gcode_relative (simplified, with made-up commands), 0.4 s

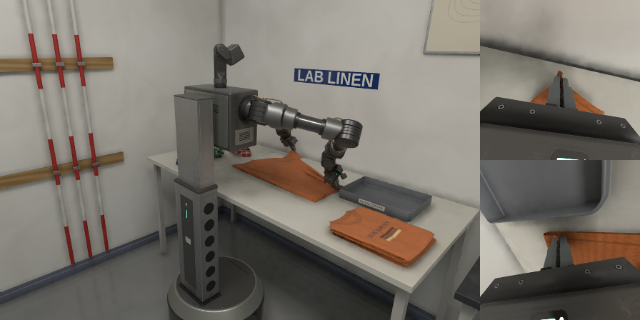R 526 -404 28, 53 0 -85, -85 0 -53, 4. L 783 98 73, 64 -1 -77, -1 -100 0, 4. Base. Camera -986 -1258 736, 64 69 -32, 73 -68 1

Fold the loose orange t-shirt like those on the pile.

T1 G91 G1 X0.0 Y0.0 Z0.0 A0.0 B0.0 C0.0 S1.0
T2 G91 G1 X-2.9 Y0.1 Z3.9 A0.0 B0.0 C0.0 S0.5
